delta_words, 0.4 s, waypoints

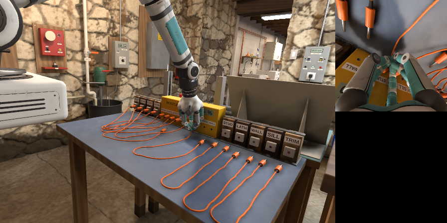R 123 273 836, 18 97 19, -45 -9 89, 3, tips 0 -11 145, 11 -5 146, 6 3 142, -2 11 145, -9 -6 145. Base. Camera 1074, 1 24 97, 100 -6 0

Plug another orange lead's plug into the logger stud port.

R right 9 up 3 away 10 tipaway 1 tipright 1 close 3t500507495i487506491m494497496r503487493l512507492 B500500500
